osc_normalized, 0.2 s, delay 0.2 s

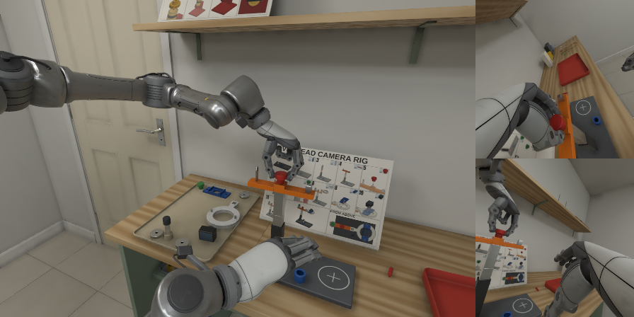R 708 79 224, 46 59 -66, 75 14 64, 104, tips 9 -10 133, 25 112 135, 6 113 135, -11 113 131. L 719 310 308, -1 1 -100, -100 2 1, 27, tips 15 -29 134, 25 -72 135, 7 -72 135, -11 -44 65. Base. Camera 640 -343 624, -5 92 -38, 100 5 -1

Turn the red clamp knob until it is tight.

[0.002, -0.001, -0.001, 0.000, 0.000, 0.000, -1.00, 0.000, 0.000, 0.000, 0.000, 0.000, 0.000, 0.000, 0.000, 0.000, 0.000, 0.000, 0.000, 0.003, 0.005, 0.002, 0.003, -0.002, -0.590, 0.76, 0.000, 0.000, 0.000, 0.000, 0.000, 0.000, 0.000, 0.004, -0.006, 0.000, -0.005, -0.006, 0.000, 0.000, 0.000]
